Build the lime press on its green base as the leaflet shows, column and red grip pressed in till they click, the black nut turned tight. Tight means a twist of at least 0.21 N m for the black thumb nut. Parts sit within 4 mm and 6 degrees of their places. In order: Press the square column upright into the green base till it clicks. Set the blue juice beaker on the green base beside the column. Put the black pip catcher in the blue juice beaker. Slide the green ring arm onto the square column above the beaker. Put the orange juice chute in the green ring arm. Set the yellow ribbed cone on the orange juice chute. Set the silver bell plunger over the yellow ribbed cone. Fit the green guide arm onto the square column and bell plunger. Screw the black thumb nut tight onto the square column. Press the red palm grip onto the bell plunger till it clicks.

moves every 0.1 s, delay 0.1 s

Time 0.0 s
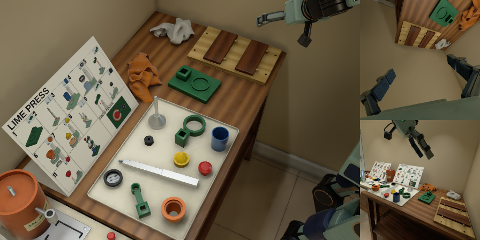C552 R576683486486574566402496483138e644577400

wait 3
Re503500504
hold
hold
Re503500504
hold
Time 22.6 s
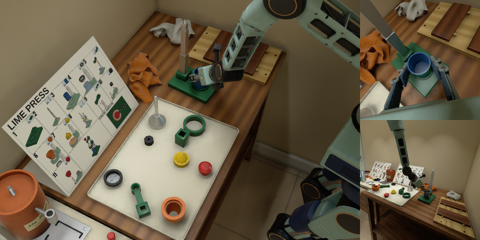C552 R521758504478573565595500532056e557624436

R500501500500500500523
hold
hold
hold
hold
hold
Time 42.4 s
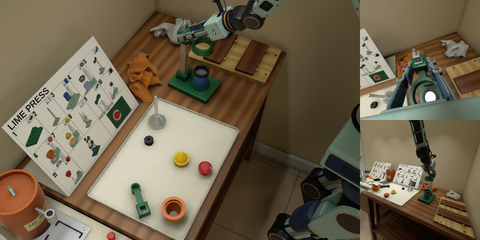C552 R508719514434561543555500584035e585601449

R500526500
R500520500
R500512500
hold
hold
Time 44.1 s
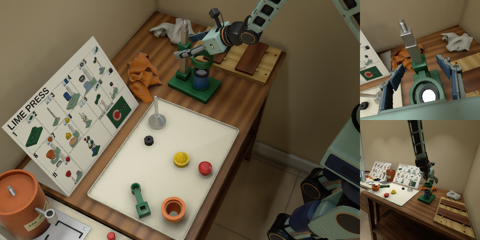C552 R508732514434561543555499584092e578610453

R513484489
R516482476500498500500
R514484464500495500500
R507494454500493499500
R499504449500491499500
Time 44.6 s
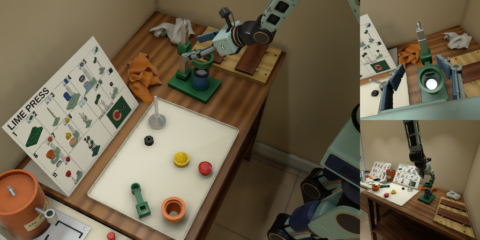C552 R514724502432561540551499586092e584601447

R495509448499491498500
R495509448499491498500
R496508448500490498500
R496509447499490498500e490500484
R496509448499491499500e489501483
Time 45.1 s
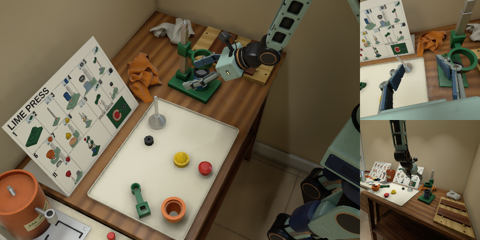C552 R512728473428564528535498594092e582599439

R495510448499491499500
R495509448500490498500
R496508449500490498500
R496508448499490499500
R496509448499491499500
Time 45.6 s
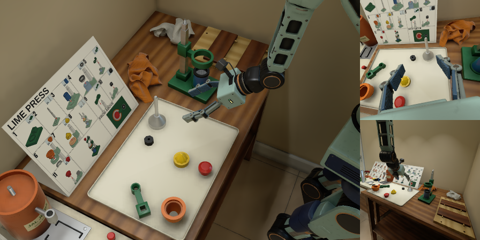C552 R510733445426566515518498598092e576600429

R496509448499491498500
R496509447499491498500
R496509448500491498500
R496508449500490498500
R496508448499490499500
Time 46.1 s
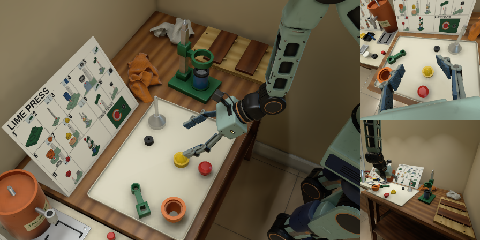C552 R507738417427568502501498600092e570602419

R496508448499490499500
R496508449500491498500
R497509448499491498500
R496510451499491499500
R495512457499492499500
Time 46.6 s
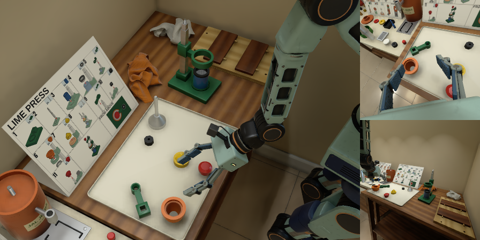C552 R505743389430570489484500599092e566606407

R494515471500495499500
R493515488
R496510497
hold
hold
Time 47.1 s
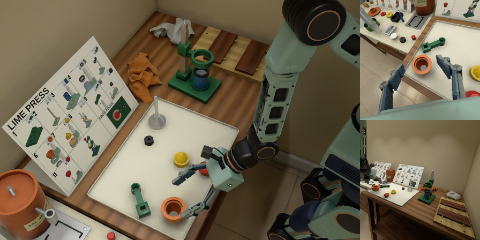C552 R502749378431571485478500597092e560612401

R500500500
R499501500
R496507499
R494513499
R492518498
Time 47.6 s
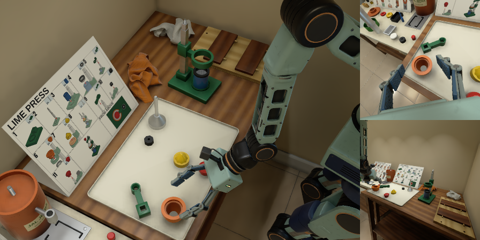C552 R501751378431571484478500597092e559614401

R491519498
R492517498
R494513499
R496507500
R499502500
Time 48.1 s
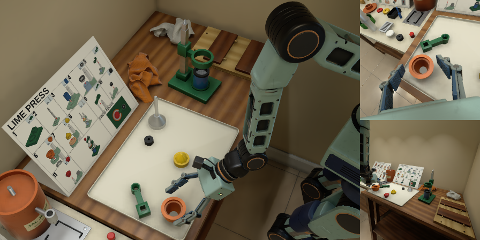C552 R497760377431571484478500597092e553622400

hold
hold
R500499500500499500469
hold
hold
hold
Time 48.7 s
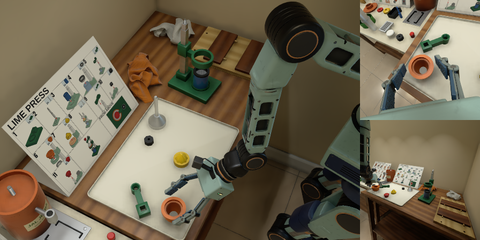C552 R497760377431571484477500597079e553623401

hold
hold
R500494500
R500483500
R502472508500502499500
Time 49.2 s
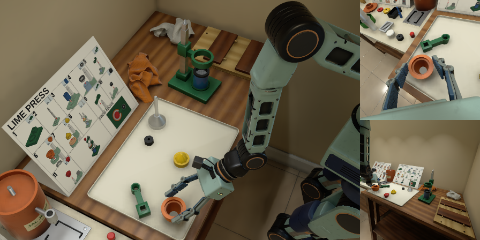C552 R497759377431571484477500597071e554622401

R504465520500505499500
R506469533500507500500
R508478544500509501500
R509484550500511501500e514484516
R509487550500511500500e514486515
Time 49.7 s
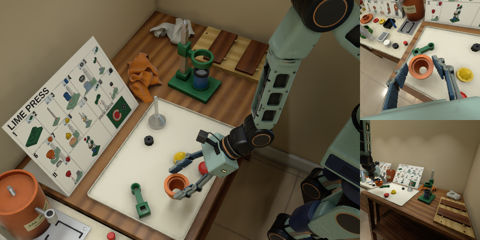C552 R500743390430571491487500599071e564607407

R509487551500511500500e514486516
R509487551500511500500e514487517
R509487550501511500500
R509486550501511500500
R510486551500511500500
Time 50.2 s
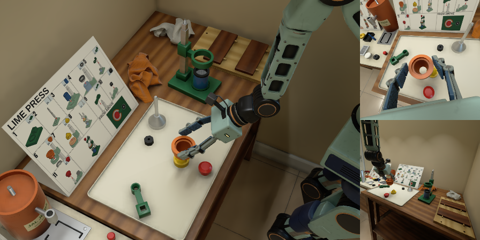C552 R505736418430571505507500600071e572600416

R509487550500511500500
R509487550500511500500
R510486552500511500500
R510486551501511500500
R509486550501511500500
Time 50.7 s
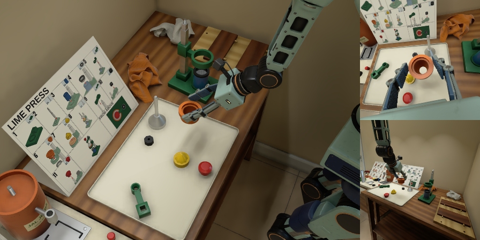C552 R511729446432571519528501596071e582594425

R509486551500511500500
R509486551500511500500
R510487550501511500500
R509486549501511500500
R510486551500511500500
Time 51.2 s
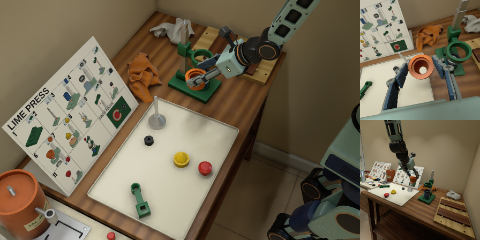C552 R516721473438571533547500588071e589591431

R510486551500511500500
R510490549501511500500
R509499544501510500500
R506509532500507500500
R503517516500504500500
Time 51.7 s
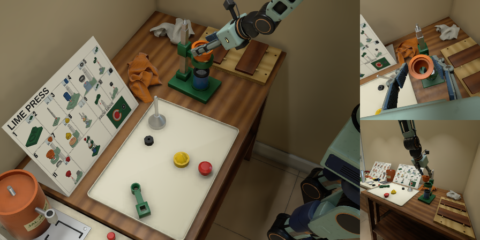C552 R521716500446571545563500577071e592591437

R501515504
R500507500
hold
hold
hold
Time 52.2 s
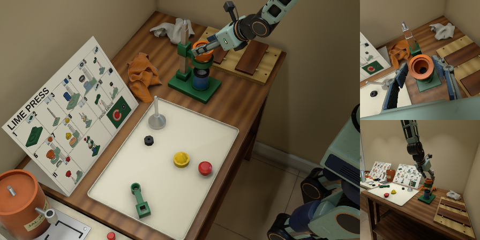C552 R522722504448571546566500575071e588595440

R500500500500500501500
R500502500
R500509500
R500514500
R500516501
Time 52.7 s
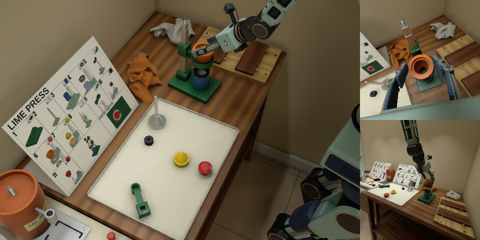C552 R522724504447571546566500575071e588596441

R500514500
R500508500
hold
hold
R500501500500500500517
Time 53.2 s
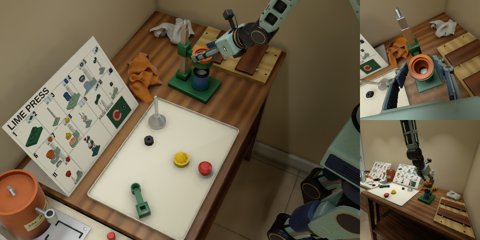C552 R522729504447571547566500575071e584599444

hold
hold
hold
hold
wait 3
R503495497
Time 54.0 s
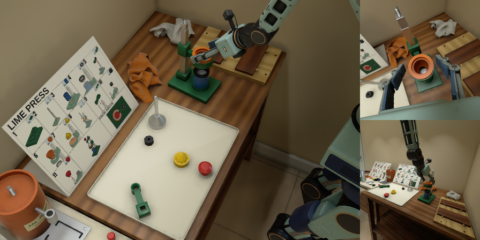C552 R522729504447571547566500575088e584599444

R508487492
R514485482500498500500
R520492469500495500500
R521503459500492500500
R518512454500491500500
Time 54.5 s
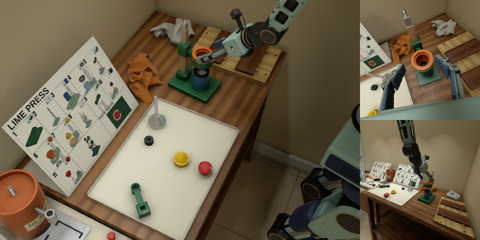C552 R528724496445571545563500577088e590594439

R509517453500490499500
R497518452500489499500
R489518452499489500500
R484518454499490500500
R481518454499489500500
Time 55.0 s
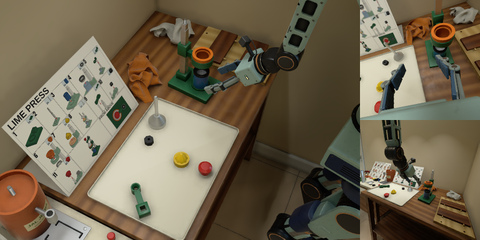C552 R530732471438571534548500588088e585596437

R483517454500489499500e475514487
R485517453500490499500e476514484
R486518451500489500500e476515485
R485517454499489500500
R483516454499490500500
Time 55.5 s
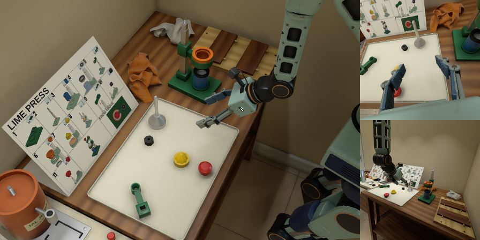C552 R521742445433571521529499596088e571604430

R481517457500490500500
R480519460500490500500
R482519471499493500500
R487518485499497500500
R493514496
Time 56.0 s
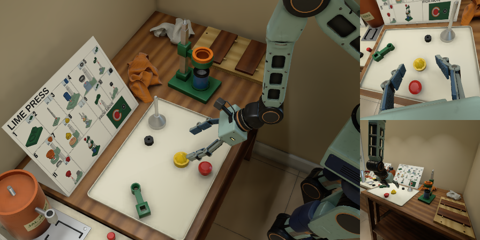C552 R511752424431572509513500599088e560614422

R498506500
R500501501
hold
hold
R497507500500499500484
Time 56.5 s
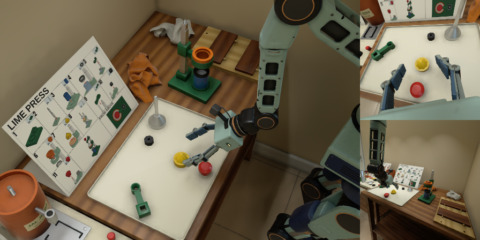C552 R509755423431572508512500599088e558617422

R493514501
R491518502
R491519501
R492516500
R493513500
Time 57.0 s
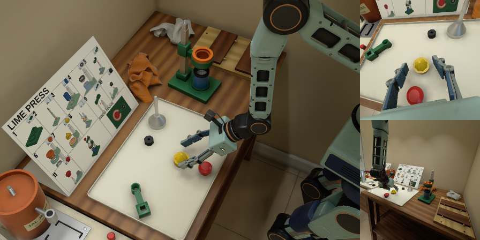C552 R505764423431572508511500599072e554624424

R496507501
hold
hold
hold
R500500499500501499472
hold
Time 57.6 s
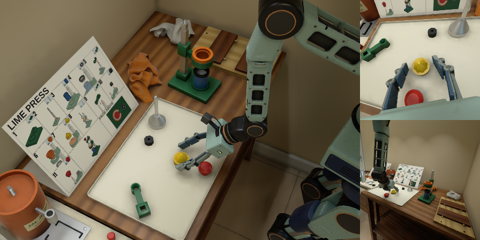C552 R504766423431572508511500599072e552628424

R500500500500500500500
hold
hold
hold
R501494500
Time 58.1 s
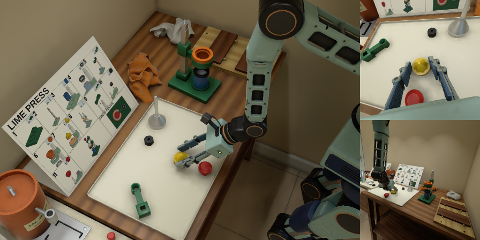C552 R504766423431572508512500599050e552628423

R501484502
R502474511500503500500
R505469525500508500500
R508469536500511500500
R509471542500513500500
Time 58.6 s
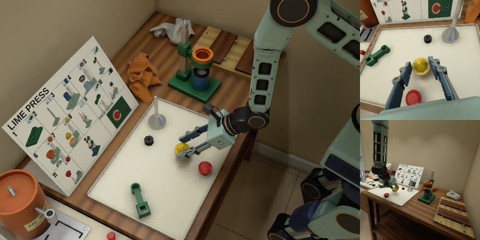C552 R505756428432572512517500599050e558618424

R509473543500513500500
R509474543500513500500
R509474543500514500500
R509474544501514500500
R510473545501514500500
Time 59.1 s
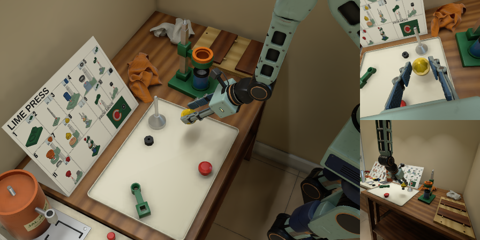C552 R510741451437572528540501591050e570604428

R509473543500514500500
R509473543500513500500
R509474543501513500500
R510473544501514500500
R510473544501514500500
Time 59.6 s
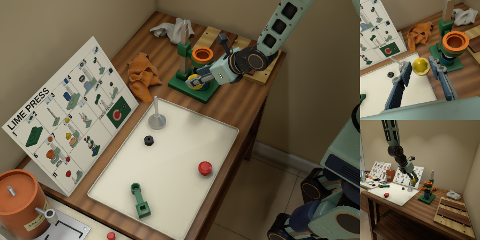C552 R516727476446572543562500578050e582594428

R510474543500514500500
R509474543500514500500
R508486537501512500500
R506504531501509500500
R504518520501506500500
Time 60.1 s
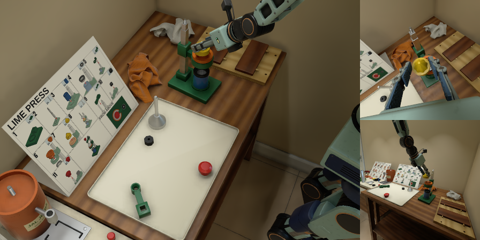C552 R521714498458572555580500560050e586591424

R502521508
R501515501
R501507499
R500502499
hold
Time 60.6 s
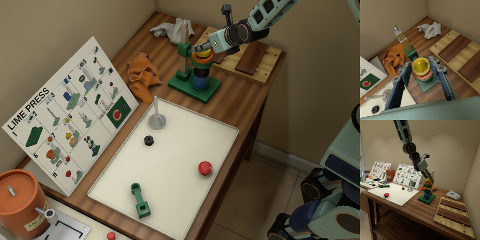C552 R522722504461571558583500556050e580596429

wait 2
R500500501
R499501501
R499503501
R500504500
R501504500
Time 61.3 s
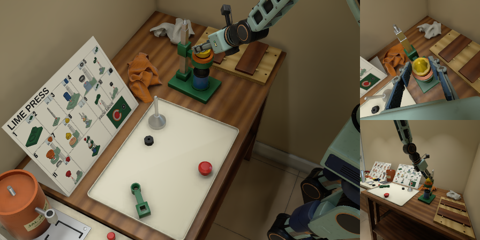C552 R522722504461572558583500556050e579597429

R501504500
R500505500
R499506500
R499505500
R500502500
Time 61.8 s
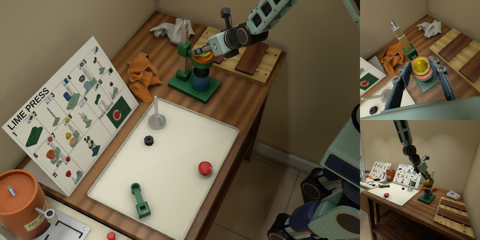C552 R522725504461571558583500556050e578598430

hold
hold
R501501500500500500517
hold
hold
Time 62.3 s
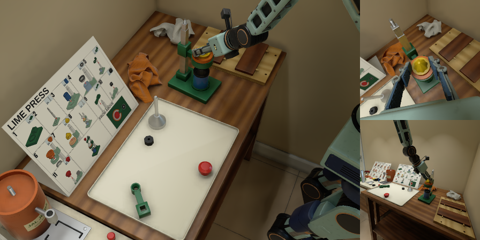C552 R522725504461571558583500556054e578598431

hold
hold
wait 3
R502494496
R505485490
R502480480500497500500
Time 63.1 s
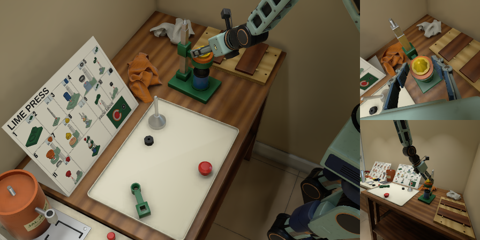C552 R522725503461571558583500556067e578598430

R494483468500492500500
R482494462501487500500
R471508462501484500500
R466517464500483500500
R464518464500483501500
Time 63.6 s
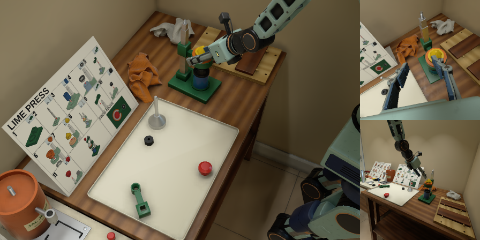C552 R516720487451571551572499570067e583593425

R464518463500482501500
R465517464500482501500
R465518465500482501500
R467519468500484501500
R472521475499487501500
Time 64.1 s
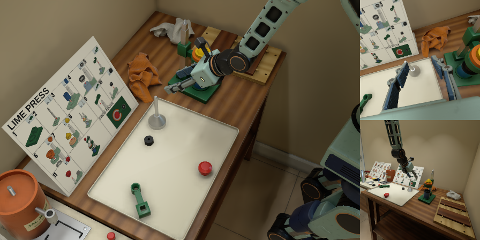C552 R496730468437570533546499589067e575601430

R481520488499493500500
R491515498
R497507499500499500500
hold
hold
